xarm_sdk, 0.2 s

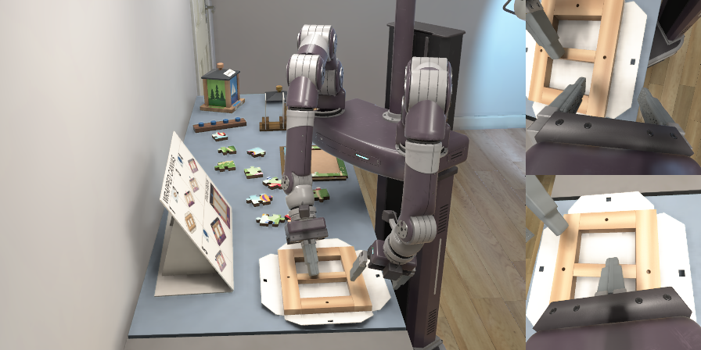R 410 179 836, 26 59 -76, 92 -40 0, 0. L 332 308 850, -5 -51 -86, -80 54 -28, 94. Base. Camera 1219 1126 1692, -52 -74 -43, -81 59 -3
right.set_servo_cartesian([409.6, 178.7, 835.5, 179.9, -40.5, 66.4])
right.set_gripper_position(0)
left.set_servo_cartesian([331.7, 308.4, 849.9, -162.0, -25.7, -132.1])
left.set_gripper_position(850)
base.move(0.0, 0.0, 0.0)

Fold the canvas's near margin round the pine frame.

right.set_servo_cartesian([408.4, 178.3, 825.9, 180.2, -39.6, 66.1])
right.set_gripper_position(4)
left.set_servo_cartesian([336.2, 308.6, 835.1, -162.0, -25.7, -132.1])
